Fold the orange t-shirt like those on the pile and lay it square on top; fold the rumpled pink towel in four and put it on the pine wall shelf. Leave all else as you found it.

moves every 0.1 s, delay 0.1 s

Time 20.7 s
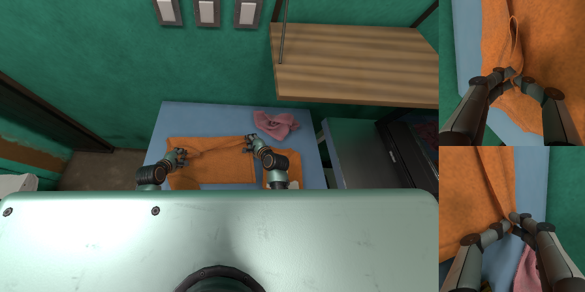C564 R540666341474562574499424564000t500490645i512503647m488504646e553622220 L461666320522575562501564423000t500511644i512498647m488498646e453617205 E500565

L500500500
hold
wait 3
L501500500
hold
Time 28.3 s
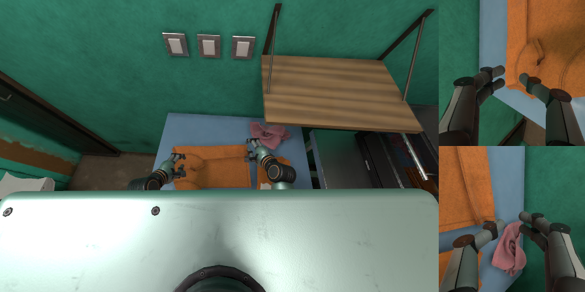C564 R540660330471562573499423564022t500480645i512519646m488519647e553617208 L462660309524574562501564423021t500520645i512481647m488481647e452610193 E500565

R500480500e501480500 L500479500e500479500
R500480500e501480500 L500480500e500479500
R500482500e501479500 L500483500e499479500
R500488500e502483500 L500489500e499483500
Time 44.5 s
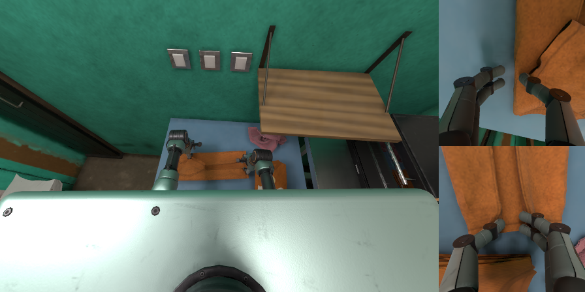C564 R541708322484597516499483599021t500481645i512519647m488519646e553626237 L463705342507599513501513401021t500520645i512481647m488481647e456625257 E500565

R500481504 L500482503
R500480502500499502500 L499483501
R500486500 L500489500
hold
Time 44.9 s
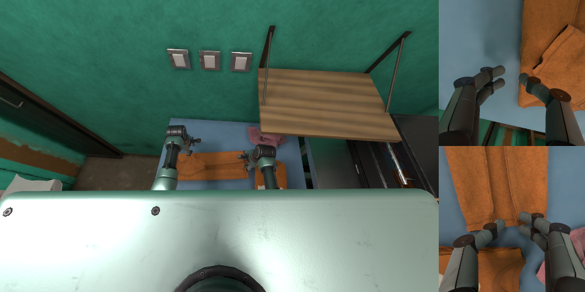C564 R541700325481597517498482598021t500481645i512519647m488519646e554626237 L462698344508599514501514401021t500520645i512481647m488481647e456625258 E500565

L500499499
hold
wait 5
L500499499 E508499
E530497
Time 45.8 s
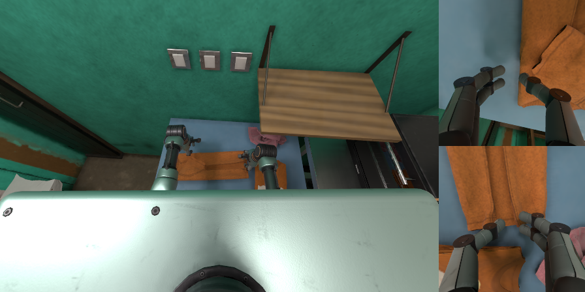C564 R541700324481597517498483598021t500481645i512519647m488519646e554626237 L462698344508599514501514401021t500520645i512481647m488481647e456625257 E500565

E562495
E595492
E622490
E635488
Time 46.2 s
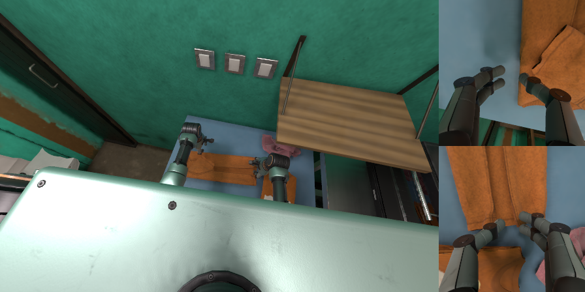C563 R559700314485597521520483596021t500481645i512519647m488519646e553626226 L486698350511599512480514403021t500520645i512481647m488481647e461625267 E512564

E633489
E618490
E588492
E553495
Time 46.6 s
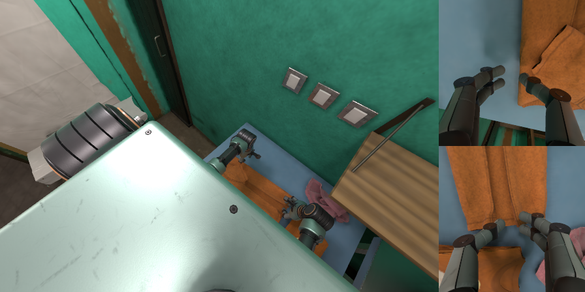C560 R591701273498597526568483571021t500481645i512519647m488519646e539627201 L549699342516599504431514429021t500520645i512481647m488481647e484626285 E544561

hold
hold
hold
hold
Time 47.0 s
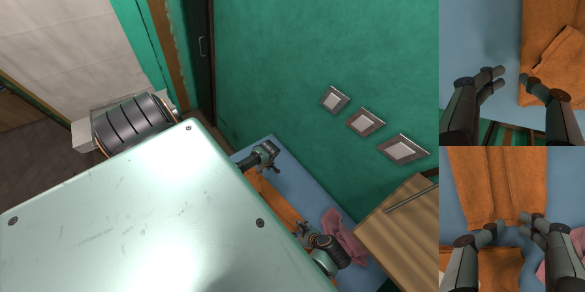C559 R596701256503597526580483557021t500481645i512519647m488519646e532627196 L567699332516599501419514443021t500520645i512481647m488481647e493626288 E555560

R499499500
hold
B500501501
B499506509
B496516522
B493527536
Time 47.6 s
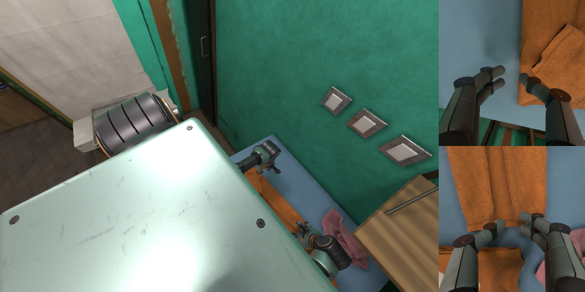C559 R596701257503597526580483557021t500481645i512519647m488519646e531627196 L567699332516599501419514443021t500520645i512481647m488481647e492626289 E555560

L495499503499500499500 B490537549
B488545561
B486549568
B485552572
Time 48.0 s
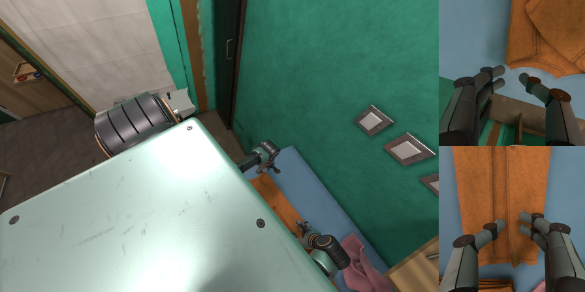C559 R595701257503597526580483557021t500481645i512519647m488519646e530627197 L567699332516599501419514443021t500520645i512481647m488481647e491626289 E555560

B485553574
B486549570
B486546565
B488541558
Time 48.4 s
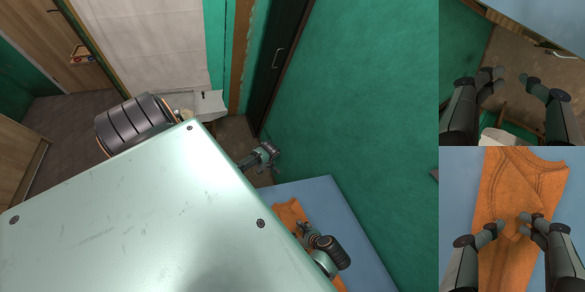C560 R596701256503597525580483557021t500481645i512519647m488519646e532627195 L568699331517599500419514443021t500520645i512481647m488481647e493626287 E555560

B492533545
B494524534
B497514519
L502499497
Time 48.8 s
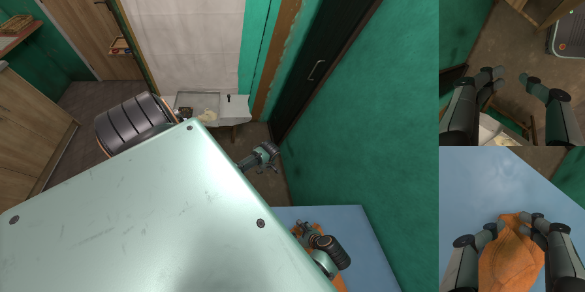C560 R597701256503597525580483557021t500481645i512519647m488519646e533627194 L568699331517599500419514443021t500520645i512481647m488481647e494626287 E555560

hold
hold
hold
hold
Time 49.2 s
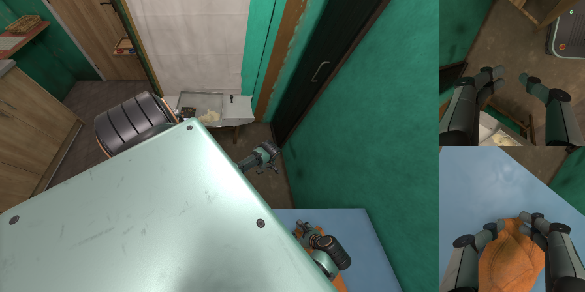C559 R596701256503597526580483557021t500481645i512519647m488519646e531627196 L567699332516599501419514443021t500520645i512481647m488481647e492626289 E555560

hold
hold
hold
hold
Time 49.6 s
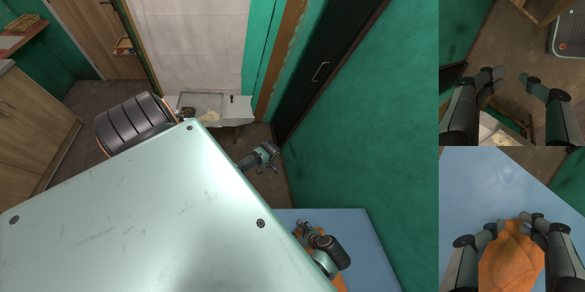C560 R596701256503597525580483557021t500481645i512519647m488519646e532627195 L568699331517599501419514443021t500520645i512481647m488481647e493626288 E555560

E499500
E487501
E464501
E434502
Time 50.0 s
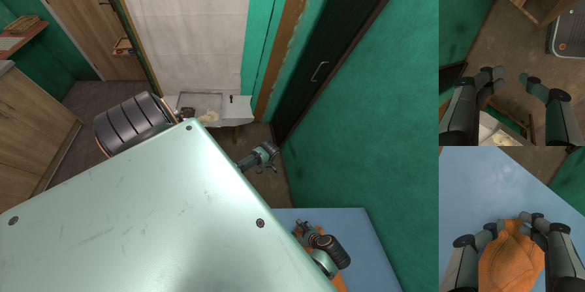C559 R596701258502597526580483558021t500481645i512519647m488519646e532627196 L566699333516599501420514442021t500520645i512481647m488481647e492626288 E554560

E403502
E377503
E357503
E345504
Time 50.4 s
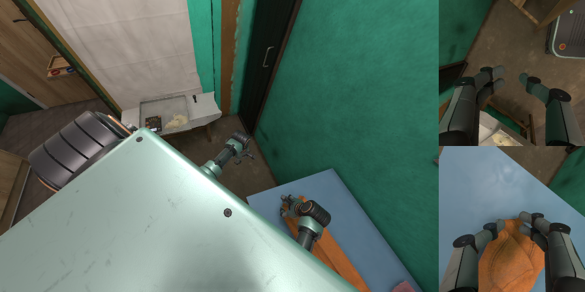C560 R583701288493597525554483582021t500481645i512519647m488519646e545627208 L529699348515599507445514418021t500520645i512481647m488481647e475626280 E534560

E343504
E351504
E368503
E393502
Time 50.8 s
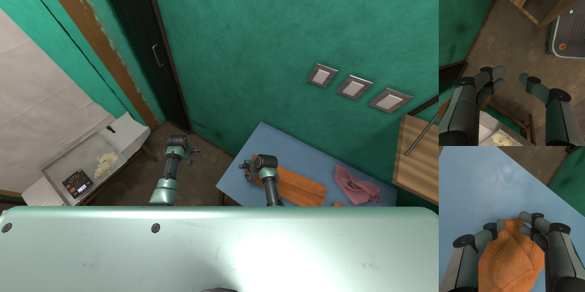C561 R535700326479597515491483598021t500481645i512519647m488519646e554627239 L455699339508599515508514401021t500520645i512481647m488481647e455625253 E495561

E425502
hold
hold
hold
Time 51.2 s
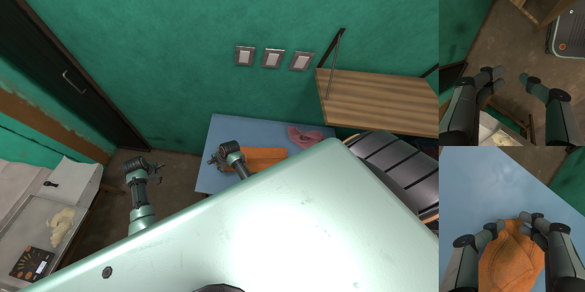C562 R499700331475597506455483588021t500481645i512519647m488519646e550627258 L420699313502599516545514412021t500520645i512481647m488481647e453625233 E473562

hold
hold
hold
hold
R501499500499504500500t500493500i500506500m500506500
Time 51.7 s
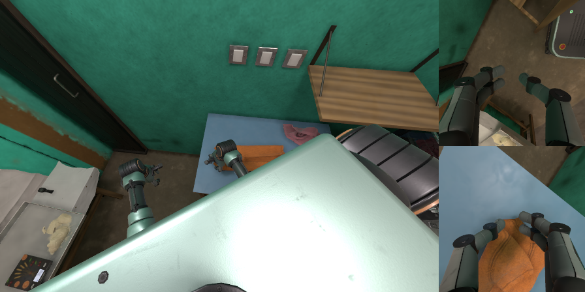C562 R497700330475597506453483587021t500481645i512519647m488519646e549627259 L419699311501599516547514413021t500520645i512481647m488481647e453625232 E472562

R502499501499509500500t500485500i500514500m500514500
R502500502499510499500t500485500i500515500m500515500
R502500502499510499500t500489500
R502499503498511500500
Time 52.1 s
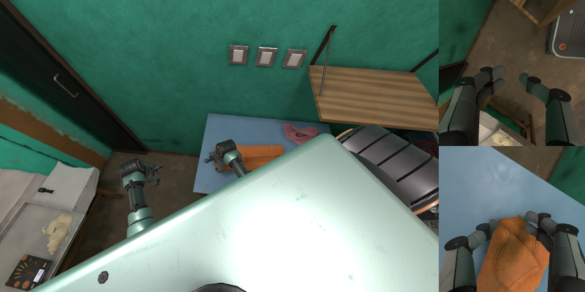C562 R498701331477597507464484592047t500468645i512531647m488531647e549627259 L419698311501599516547514413021t500520645i512481647m488481647e453625232 E472562

R503499503498512500500
R503500503499512499500
R502500503499512499500
R502499503498513500500
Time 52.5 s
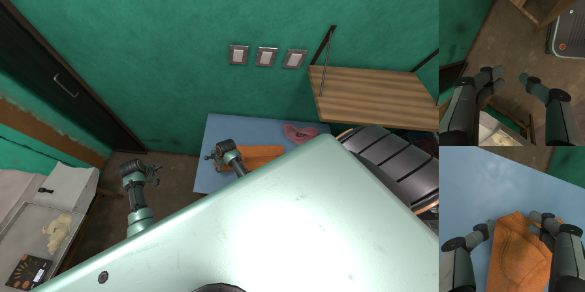C562 R499701333479597509481487597053t500465645i512535647m488534647e549627260 L419699311501599516547514413021t500520645i512481647m488481647e453625231 E472562

R503499503498514500500
R503500503498515499500
R503500504498515499500
R503499504498515500500
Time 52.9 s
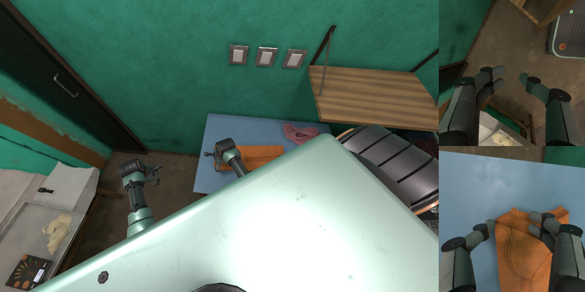C562 R500701335482598510502490600053t500465645i512535647m488534647e548627261 L419699311501599516547514413021t500520645i512481647m488481647e453625232 E472562

R503499504498516499500
R503500504498517499500
R503500504497518499500
R504500504497518499500
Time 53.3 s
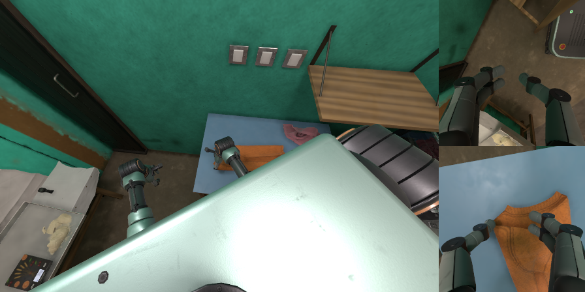C562 R501701337485598511526494596053t500465645i512535647m488534647e548627262 L419699311501599516547514413021t500520645i512481647m488481647e453625232 E472562

R503499505498518499500
R503499505498518500500
R503500505497519500500
R504500505497519499500
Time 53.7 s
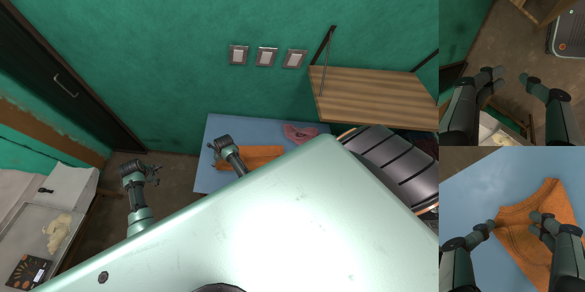C562 R502701339489599510552497586053t500465645i512535647m488534647e547627265 L419699311501599516547514413021t500520645i512481647m488481647e453625231 E472562

R504500505498518499500
R504499505498517499500
R504499504497518499500
R503500504497517499500
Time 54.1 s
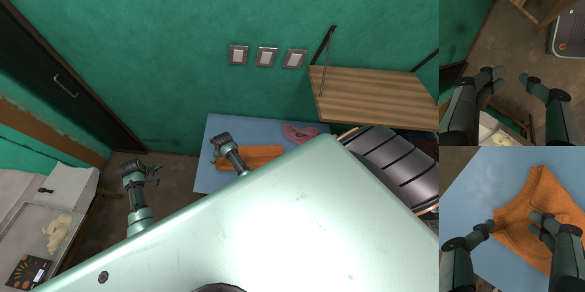C562 R504701342493599509573499568053t500465645i512535647m488534647e546627268 L419699311501599516547514413021t500520645i512481647m488481647e453625231 E472562

R503500504498516499500
R503499504498516499500
R503499504498516500500
R503500504498515500500
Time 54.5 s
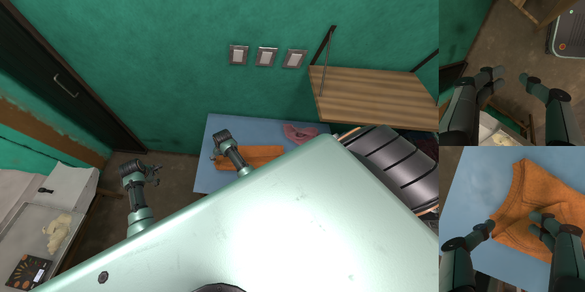C562 R505702344496600506588500548053t500465645i512535647m488534647e546627272 L419699311501599516547514413021t500520645i512481647m488481647e453625231 E472562

R503500503498513499500
R503499503498513499500
R503499503499512499500
R502500503499512500500
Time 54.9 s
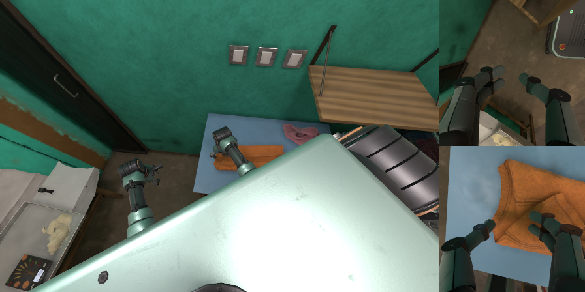C562 R506702345498600504596501528053t500465645i512535647m488534647e546627275 L419699311501599516547514413021t500520645i512481647m488481647e453625231 E472562

R502500503498512500500
R502499503498511500500
R502499502499510499500
R502499502499510499500
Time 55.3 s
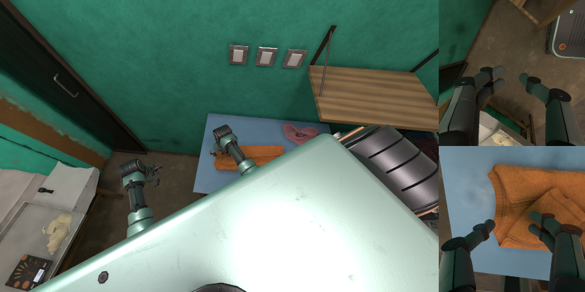C562 R507702347499600501599501511053t500465645i512535647m488534647e546626278 L419699311501599516547514413021t500520645i512481647m488481647e453625231 E472562

R502499502499509500500
R502499501499506500500
hold
hold
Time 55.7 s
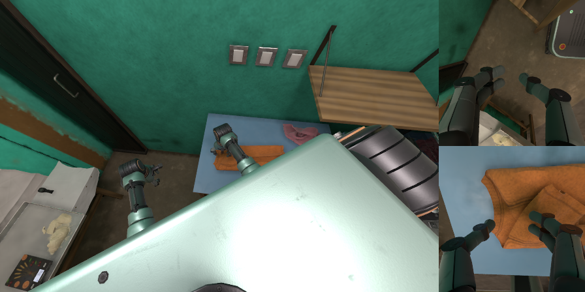C562 R508702348500600500600500500053t500465645i512535647m488534647e546626280 L419699311501599516547514413021t500520645i512481647m488481647e453625231 E472562

R500500499
R500503499
R500506499500500499500
R501509499
R501511499500500498500
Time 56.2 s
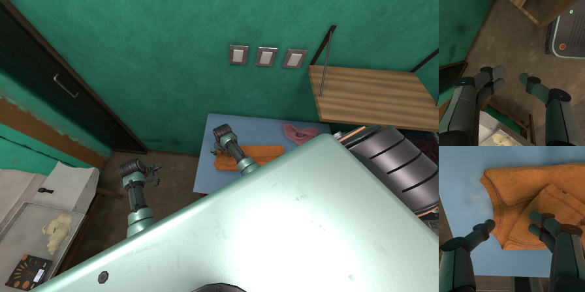C562 R508704348501600500600499500053t500465645i512535647m488534647e545626280 L419698311501599516547514413021t500520645i512481647m488481647e453625231 E472562

R502511499
R501511498501500498500
R501510498
R501508498500500499500
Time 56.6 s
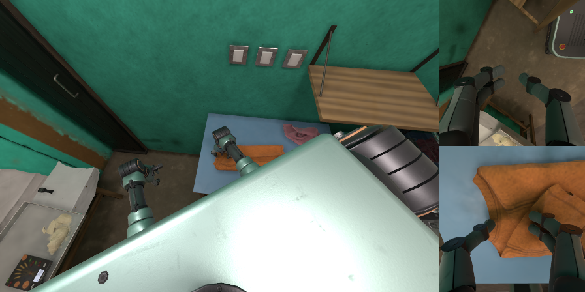C562 R508709348503600500600497500053t500465645i512535647m488534647e544626282 L419699311501599516547514413021t500520645i512481647m488481647e453625231 E472562

R501505499
R501503499
hold
hold
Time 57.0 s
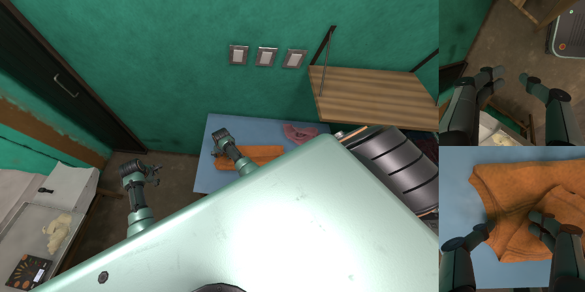C562 R509711348505600500600495500053t500465645i512534646m488534646e543626283 L419699311501599517547514413021t500520645i512481647m488481647e453625232 E472562

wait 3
R501501499m500500501
hold
hold
Rt500504500i500496500m500496500
Rt500505500i500495500m500495500
hold
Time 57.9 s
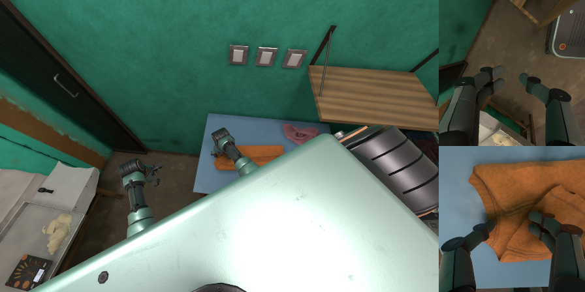C562 R508711348505600500600495500052t500465645i512534646m488534647e543625283 L419698311501599517547514413021t500520645i512481647m488481647e453625232 E472562

R500502499t500505500i500495500m500495500
Rt500505500i500495500m500495500
hold
Rt500505500i500495500m500495500
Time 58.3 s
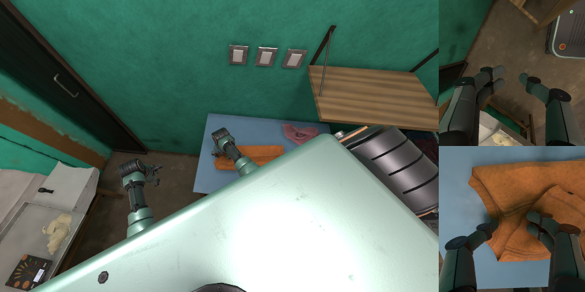C562 R509711348505600500600495500043t500471645i512531646m488531646e543625283 L419698311501599516547514413021t500520645i512481647m488481647e453625232 E472562

Rt500505500i500495500m500495500
hold
Rt500505500i500495500m500495500
Rt500505500i500495500m500495500
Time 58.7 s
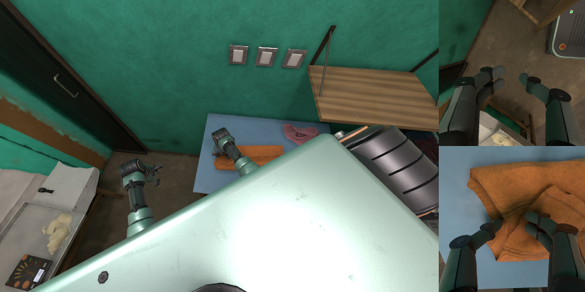C562 R509711348505600500600495500035t500476645i512528646m488528646e543625283 L419699311501599516547514413021t500520645i512481647m488481647e453625232 E472562

hold
Rt500504500i500495500m500495500
Rt500504500
Rt500504500i500495500m500496500
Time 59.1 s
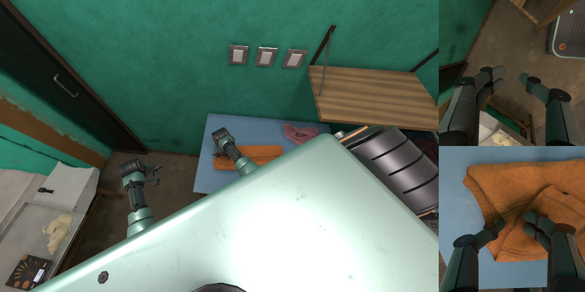C562 R509711348505600500600495500027t500481645i512525646m488525646e543625283 L419698311501599516547514413021t500520645i512481647m488481647e453625232 E472562

Rt500504500m500496500
Rt500504500i500495500m500496500
R500501497t500504500m500496500
Rt500504500i500495500m500496500
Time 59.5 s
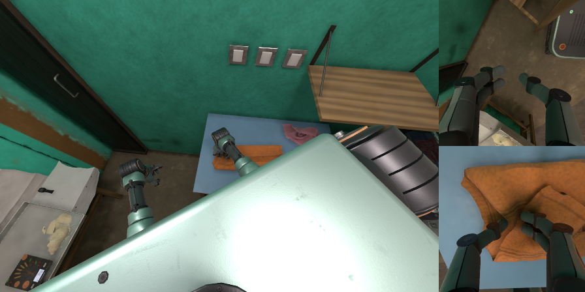C562 R509711348505600500600495500019t500486645i512522646m488522646e543625283 L419698311501599516547514413021t500520645i512481647m488481647e453625232 E472562

R499502498t500504500m500496500
Rt500505500i500496500
Rt500505500i500496500m500496500
R500502498t500505500i500496500
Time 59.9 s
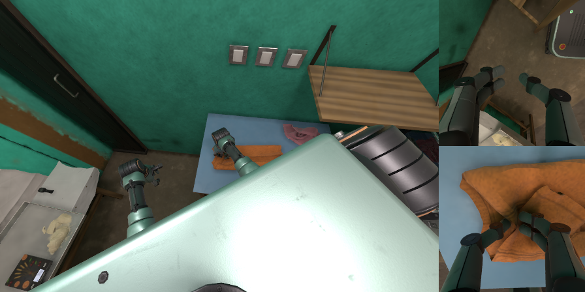C562 R509711348505600500600495500012t500490645i512519646m488519646e543625283 L419698311501599516547514413021t500520645i512481647m488481647e453625232 E472562

Rt500505500i500495500m500496501
Rt500505500
Rt500505500i500495500m500496500
Ri500495500m500494500
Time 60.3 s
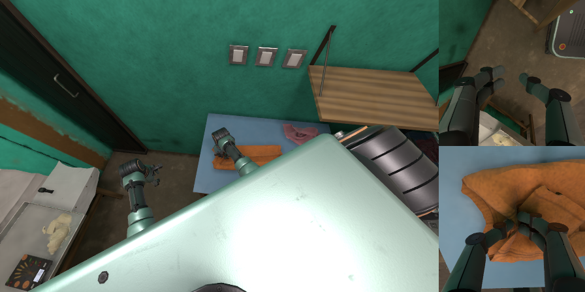C562 R509711348505600500600495500004t500495646i512516647m488517647e543626283 L419698311501599516547514413021t500520645i512481647m488481647e453625232 E472562

Ri500494500
R499502498t500507497i500494498m500495498
Rt500516491i500487495m500487495
R500502498t500524485i500480491m500481491
Rt500525484i500479491m500479491
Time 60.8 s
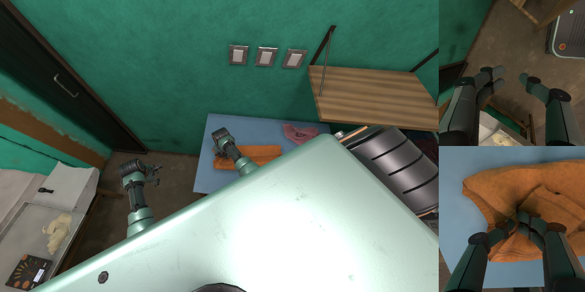C562 R508711348505600500600495500001t500498646i512515647m488516647e543626283 L419699311501599516547514413021t500520645i512481647m488481647e453625232 E472562

hold
hold
hold
hold
R500502498
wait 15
R501493499500500503500
R501486498500499505500
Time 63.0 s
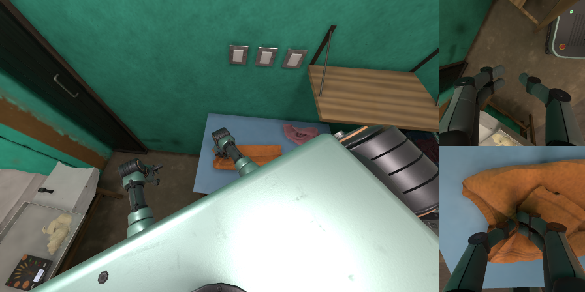C562 R509710348504600500600496501000t500498646i512515647m488515647e543626283 L419698311501599516547514413021t500520645i512481647m488481647e453625232 E472562

R503482498500499505500
R506481498499500505500
R507481499500500505500
R508481499500500505500
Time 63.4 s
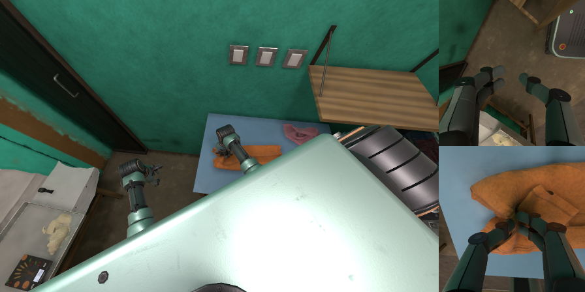C562 R510703348497600500600503501000t500498646i512515647m488515647e549627280 L419698311501599516547514413021t500520645i512481647m488481647e453625231 E472562

R509482499500500505500
R511483499500500505500
R513483499500500505500
R514483500500500505500
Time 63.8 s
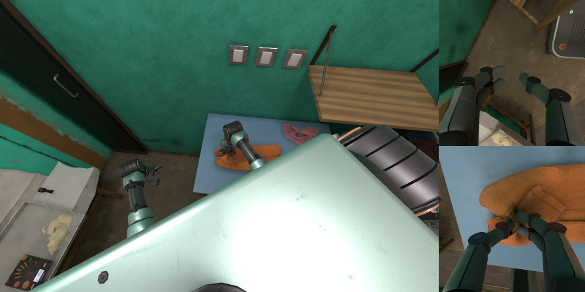C562 R514696347489599500599511501000t500498646i512515647m488515647e556627278 L419698311501599516547514413021t500520645i512481647m488481647e453625231 E472562

R516484499500500505500
R515486499500500504500
R510491499
hold
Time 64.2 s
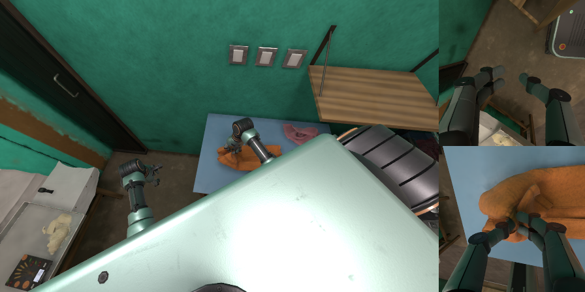C562 R520689348483599500599517501000t500498646i512515647m488515647e567626278 L419698311501599516547514413021t500520645i512481647m488481647e452625231 E472562

hold
hold
hold
R500499499500500501500
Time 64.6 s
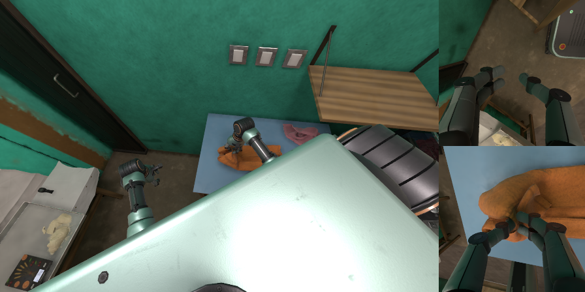C562 R521689348483599500599517501000t500498646i512515647m488515647e569626278 L419699311501599516547514413021t500520645i512481647m488481647e453625231 E472562

R498501499500500500500
R493504500500501498500
R489507500500501497500
R488509500500500496500
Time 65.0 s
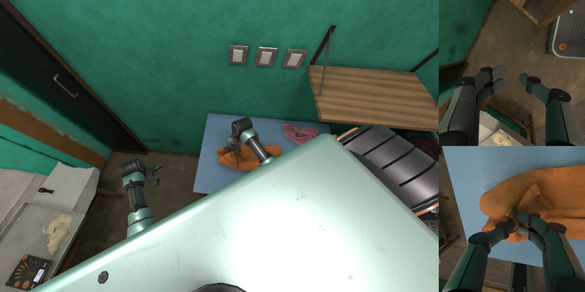C562 R518691348484599500599516500000t500498646i512515647m488515647e566626278 L419698311501599516547514413021t500520645i512481647m488481647e452625231 E472562

R488510499500500496500
R489510499500500497500
R491511498500500497500
R492512499500500496500
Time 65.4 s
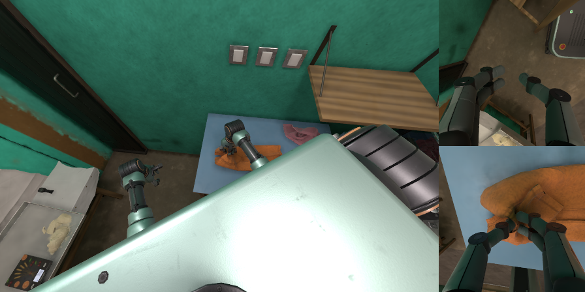C562 R514695348490599499599510500000t500498646i512515647m488515647e558627278 L419699311501599516547514413021t500520645i512481647m488481647e453625231 E472562

R492512499500500496500
R493512499501500497500
R494512499501500497500
R495512499500500496500
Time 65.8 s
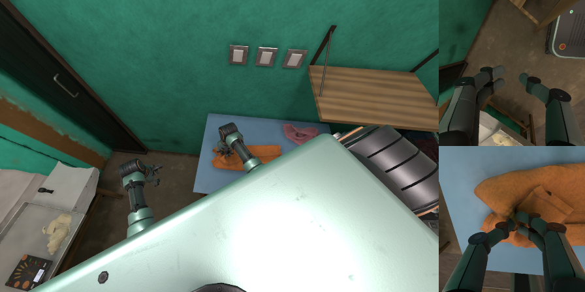C562 R511701348495600500600505501000t500498646i512515647m488515647e551627279 L419699311501599516547514413021t500520645i512481647m488481647e453625231 E472562

R496512499500500496500
R497512500500500497500
R498512499500500498500
R498510499
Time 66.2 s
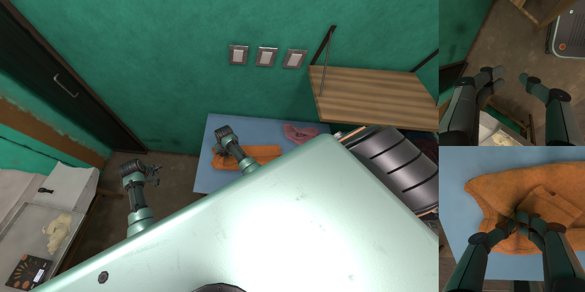C562 R509707348501600499600499501000t500498646i512515647m488515647e547626281 L419698311501599516547514413021t500520645i512481647m488481647e453625231 E472562

R499507499
hold
hold
hold
hold
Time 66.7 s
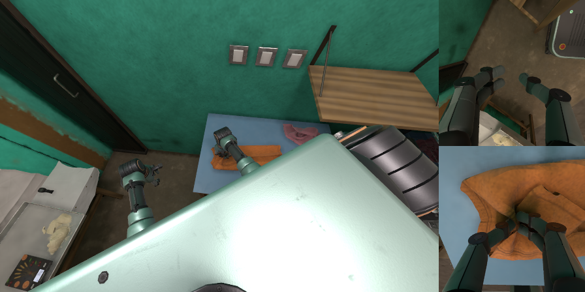C562 R509710348501600499600499501000t500498646i512515647m488515647e545626282 L419698311501599516547514413021t500520645i512481647m488481647e453625231 E472562

R500499499501500499500t500520487i500482492m500482493
R499499499t500502495i500494496m500494497
R497498499t500482499i500508499m500508499
R495498499t500476500i500514500m500513500
R495499499t500473501i500517501m500516501
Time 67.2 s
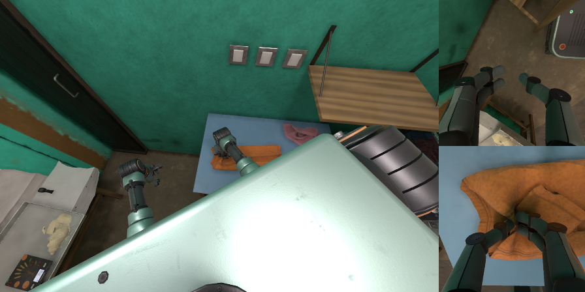C562 R508709348502600500600498501003t500494644i512514645m488515645e544626282 L419699311501599516547514413021t500520645i512481647m488481647e453625231 E472562

R495499500t500483501i500510501m500510501
R494499500t500493500m500504500
R492499499m500501500
R491499499t500501500
